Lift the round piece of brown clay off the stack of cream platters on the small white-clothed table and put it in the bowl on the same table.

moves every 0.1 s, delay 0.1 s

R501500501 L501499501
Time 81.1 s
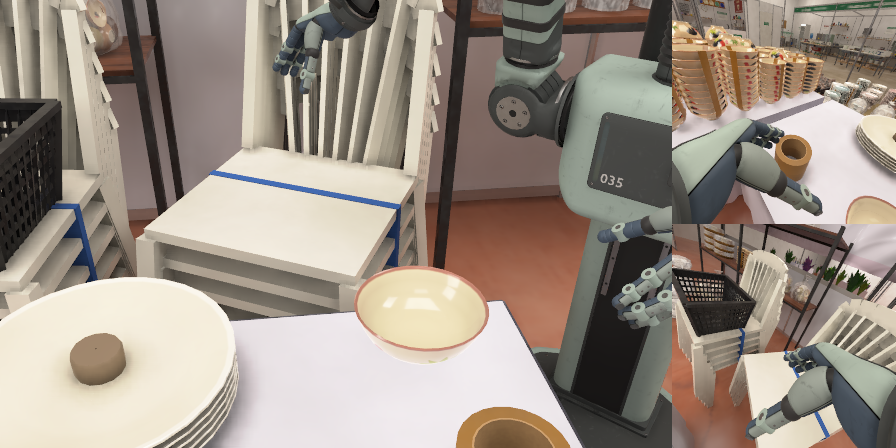C531 R481567460457588481460500592081t513490603i518589604m503590605r489590602e565518485 L563584373423561521517488598081t513510603i518411604m503411605r489410602e670542380

R497502497499498501500
R491505491499495502500
R483511483499492504500 L500500501
R476516475498489505500
R471519470497486506500
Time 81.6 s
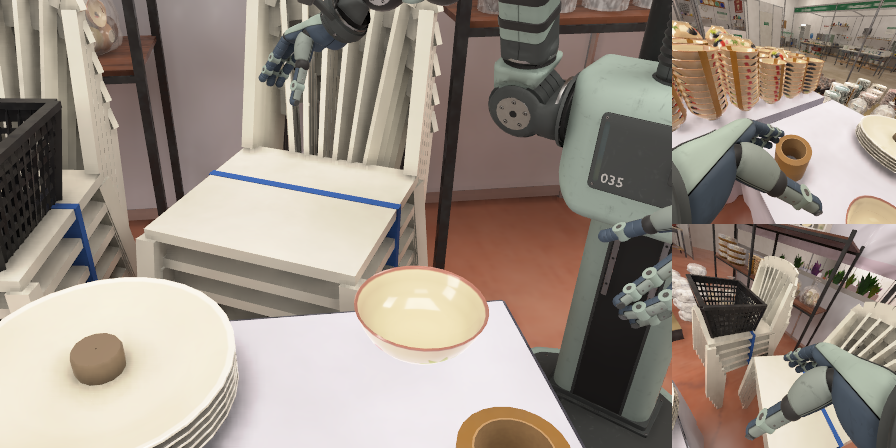C531 R476570454455586476452500588081t513490603i518589604m503590605r489590602e562519485 L563584373423561521517488598081t513510603i518411604m503411605r489410602e670542380

R468522466496484507500
R466524464496484508500
R466525463496483508500
R467526462495483508500
R467527463495483508500
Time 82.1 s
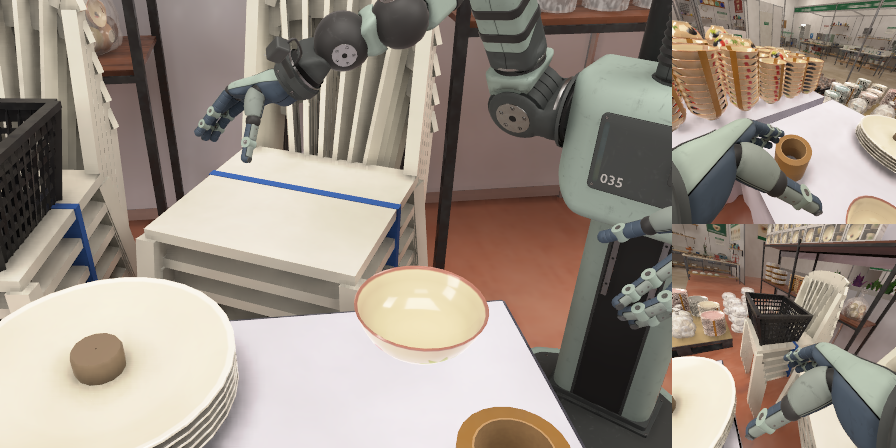C531 R458583434455578457429498571081t513490603i518589604m503590605r489590602e547524481 L563584373423561521517488598081t513510603i518411604m503411605r489410602e670542380

R468528463496483508500
R469529463496483508500
R470531463496483509500
R471533464496483509500
R475532467496484508500
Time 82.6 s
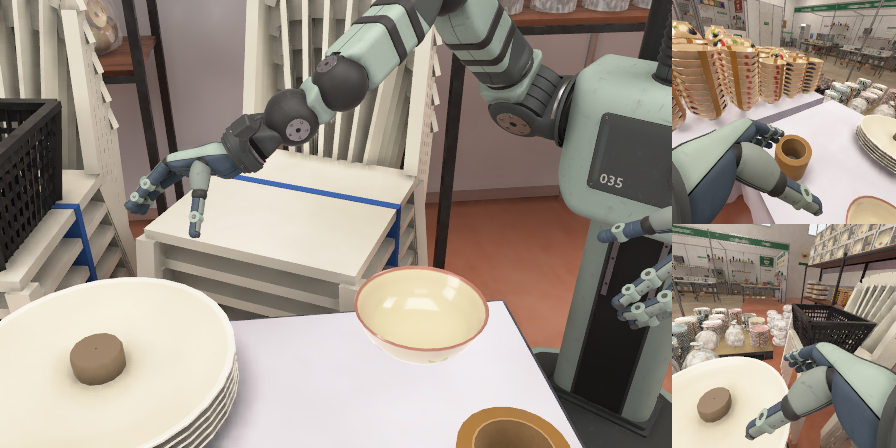C531 R441599413460568439412491546081t513490603i518589604m503590605r489590602e531537475 L563584373423561521517488598081t513510603i518411604m503411605r489410602e670542380

R481529472497486506500
R487523479498490505500
R491517485498494503500
R496510490
R499504496
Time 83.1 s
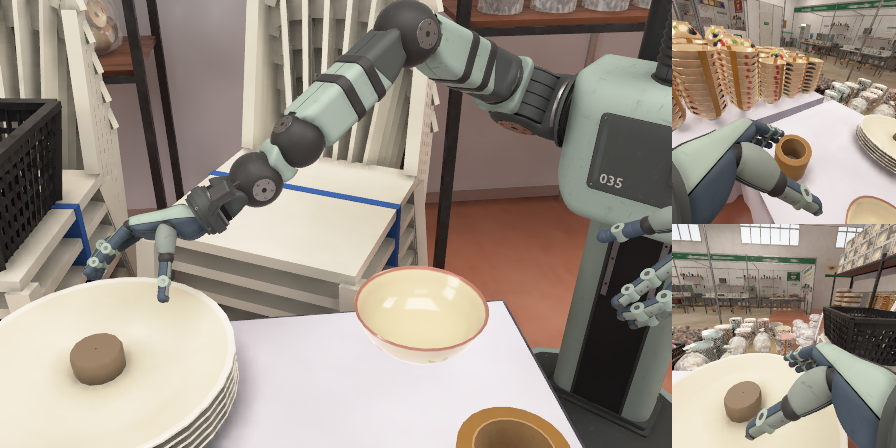C531 R433612401468563429406485530081t513490603i518589604m503590605r489590602e521553469 L563584373423561521517488598081t513510603i518411604m503411605r489410602e670542380

R501500500500499501500
hold
hold
hold
hold
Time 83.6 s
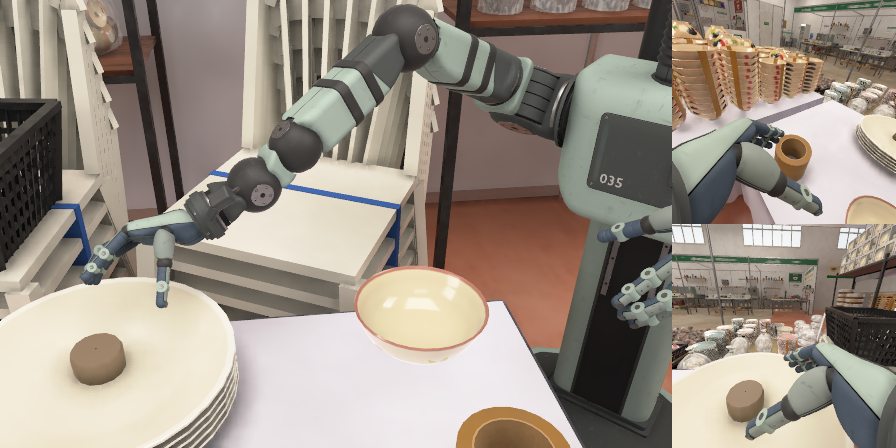C531 R433613400468562429406484529081t513490603i518589604m503590605r489590602e520555468 L563584373423561521517488598081t513510603i518411604m503411605r489410602e670542380

hold
R502498501
hold
hold
hold
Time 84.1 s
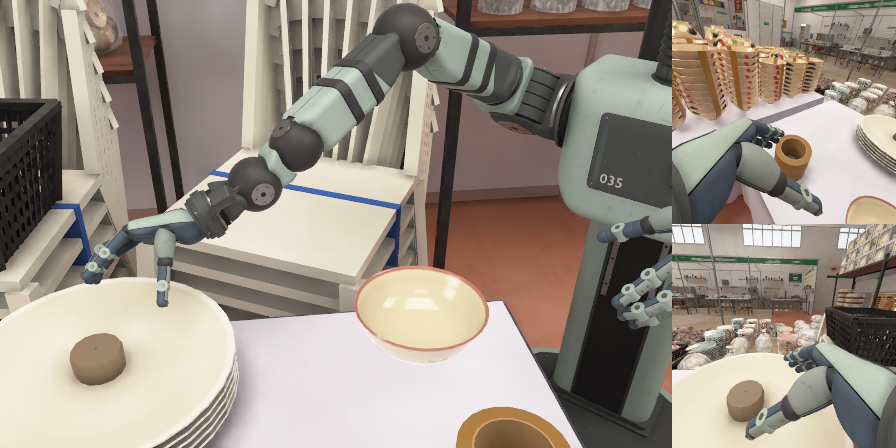C531 R433612400468562429406484529081t513490603i518589604m503590605r489590602e520554468 L563584373423561521517488598081t513510603i518411604m503411605r489410602e670542380

R497507493
R494514485
R491520478499500500500
R489522476
R491520479
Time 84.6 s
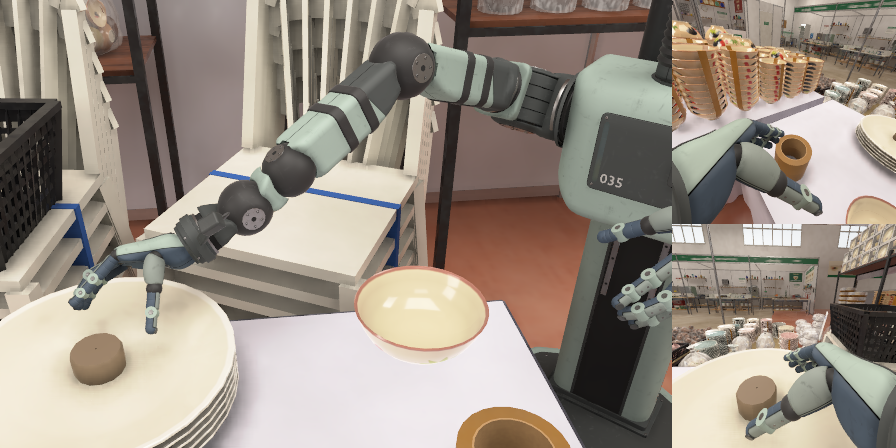C531 R429619393468562428406485529081t513490603i518589604m503590605r489590602e519563463 L563584373423561521517487598081t513510603i518411604m503411605r489410602e670542380

R493515483499500501500
R496510488
R498507492
R499503497
hold
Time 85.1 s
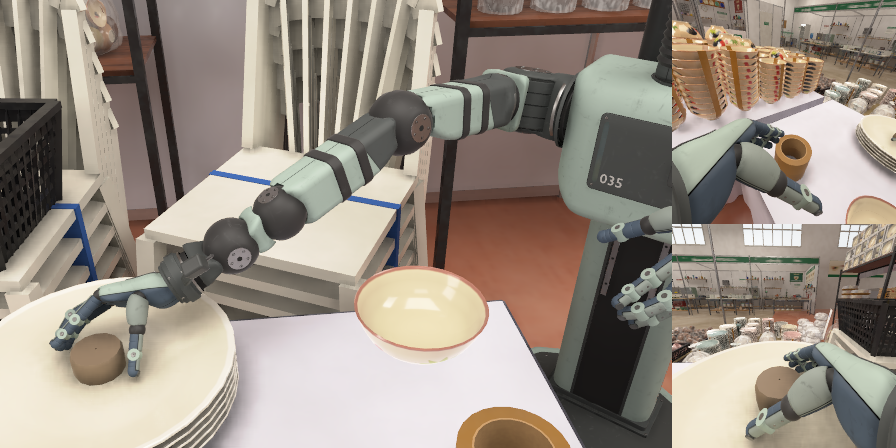C531 R426626386467561428406484530081t513490603i518589604m503590605r489590602e519581456 L563584373423561521517488598081t513510603i518411604m503411605r489410602e670542380

hold
hold
hold
hold
R502499502
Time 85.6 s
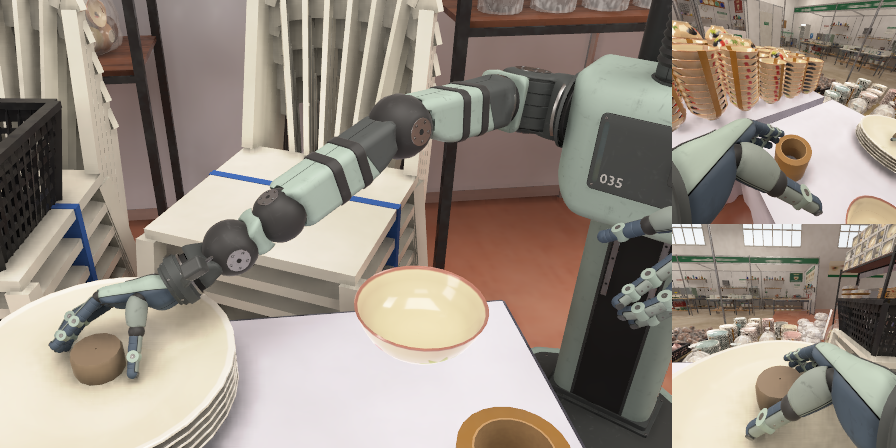C531 R426626386467561428406484530081t513490603i518589604m503590605r489590602e519582456 L563584373423561521517488598081t513510603i518411604m503411605r489410602e670542380

hold
R502498502
hold
hold
R501500501t500502501i500498501m500498500r500498500
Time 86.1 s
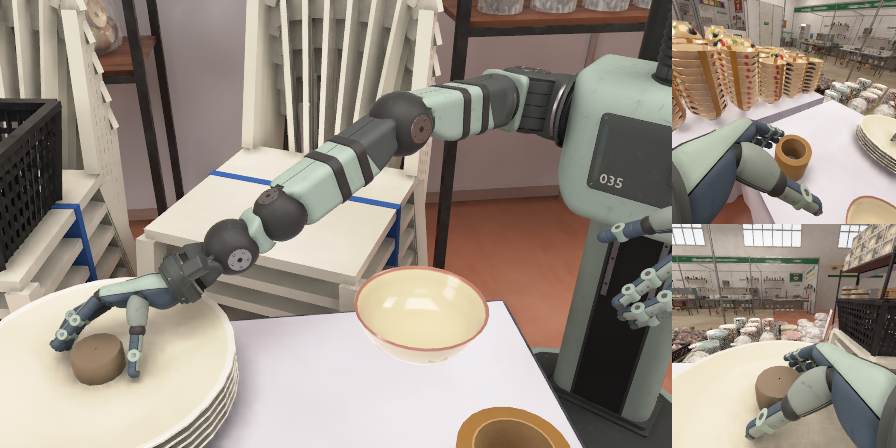C531 R426626386467561428406484530081t513490603i518589604m503590605r489590602e519581456 L563584373423561521517488598081t513510603i518411604m503411605r489410602e670542380

Rt500505501i500495501m500495500r500495500
R502500501t500504501m500495500r500495500
Rt500504500i500495500m500495500r500495500
Rt500506500i500495500m500495500r500495500
Ri500495500m500495500r500495500
